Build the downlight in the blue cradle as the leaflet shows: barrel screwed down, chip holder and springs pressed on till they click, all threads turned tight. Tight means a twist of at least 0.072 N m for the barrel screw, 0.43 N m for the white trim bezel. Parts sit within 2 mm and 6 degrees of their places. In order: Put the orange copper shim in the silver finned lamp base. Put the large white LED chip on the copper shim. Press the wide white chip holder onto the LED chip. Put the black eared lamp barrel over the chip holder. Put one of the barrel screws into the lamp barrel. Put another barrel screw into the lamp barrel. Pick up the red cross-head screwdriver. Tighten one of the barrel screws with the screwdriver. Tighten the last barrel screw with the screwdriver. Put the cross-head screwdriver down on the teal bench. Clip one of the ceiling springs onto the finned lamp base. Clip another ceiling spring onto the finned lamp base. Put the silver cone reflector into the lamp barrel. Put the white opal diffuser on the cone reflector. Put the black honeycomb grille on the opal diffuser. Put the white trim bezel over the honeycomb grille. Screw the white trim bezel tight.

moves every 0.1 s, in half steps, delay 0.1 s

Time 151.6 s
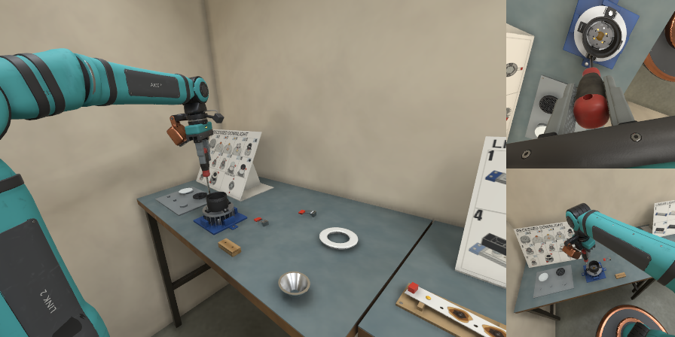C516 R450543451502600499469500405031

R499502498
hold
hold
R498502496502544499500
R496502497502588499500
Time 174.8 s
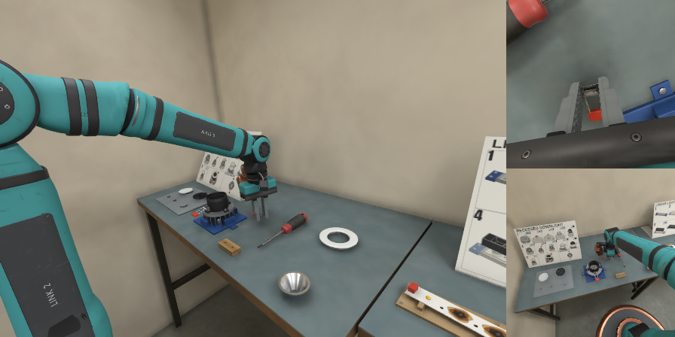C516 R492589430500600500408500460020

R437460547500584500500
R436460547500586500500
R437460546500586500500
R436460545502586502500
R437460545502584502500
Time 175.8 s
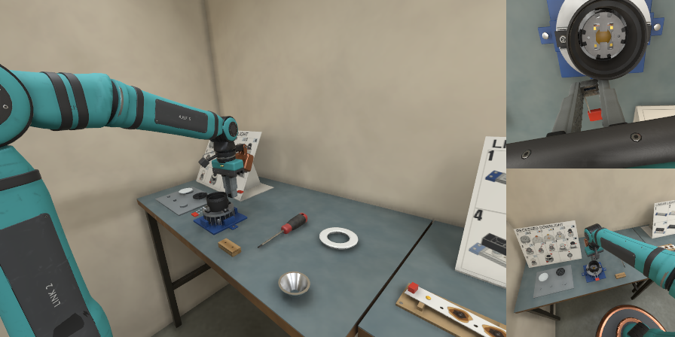C516 R467575448500600500426500567020

R490502504500514500500
hold
hold
hold
R498506499500498500500
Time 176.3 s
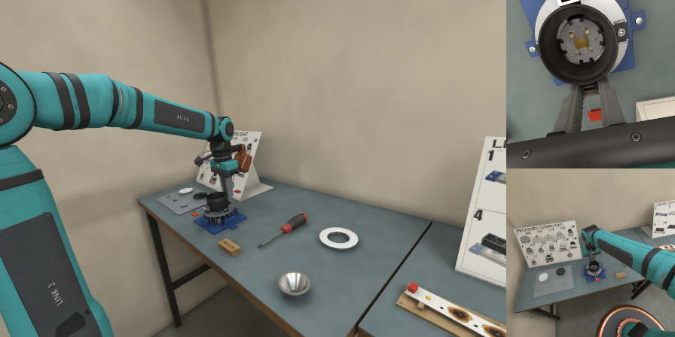C516 R465575450500600500435500576020

R498512499
R498516499
R500514497
hold
hold
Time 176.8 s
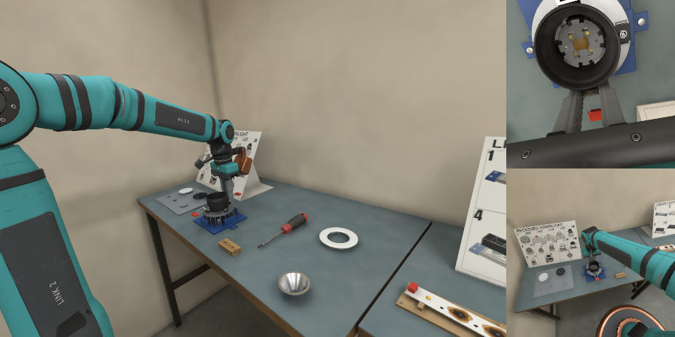C516 R465578450500600500435500576020

hold
R498498499
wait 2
R498502499
R500506497
R500510497
R500510497
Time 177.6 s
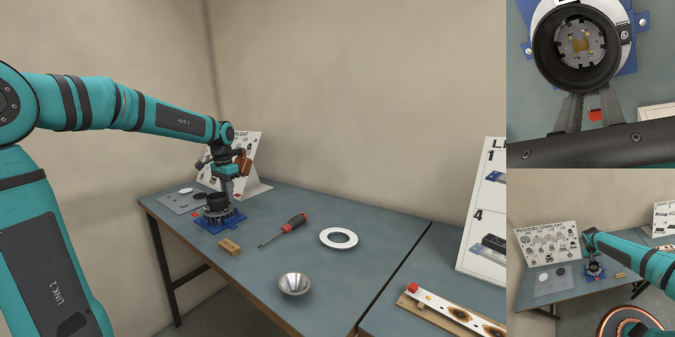C516 R465579450500600500435500576020

R498510499
R498510499
R498512499
R498516499
hold
hold
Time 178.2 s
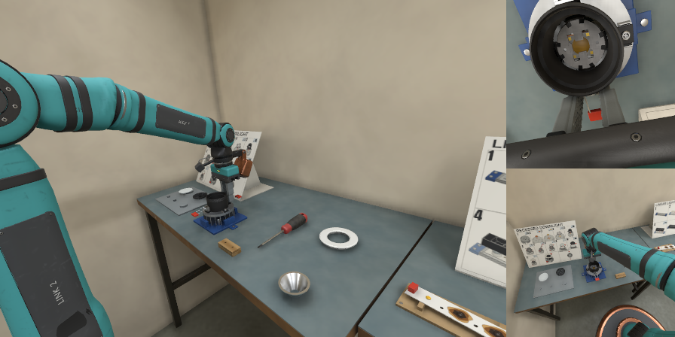C516 R465580450500600500435500576020

hold
R498510499
R498504499
R498500499
R498496499
hold
hold
hold
R498496499500500500512
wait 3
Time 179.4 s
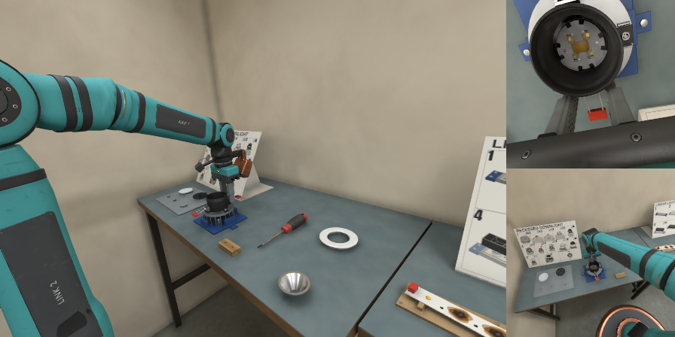C516 R465580450500600500435500576032

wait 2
R500482497
R500464497
R500446497
R500438497
R501436496501500498500
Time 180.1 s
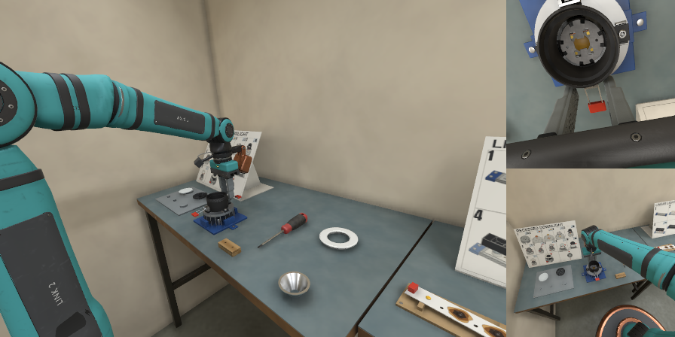C516 R465575450500600500435500576032

R502438491
R506444481503500497500
R511452469503500497540
R517466459504500495540
R522478450505500494538
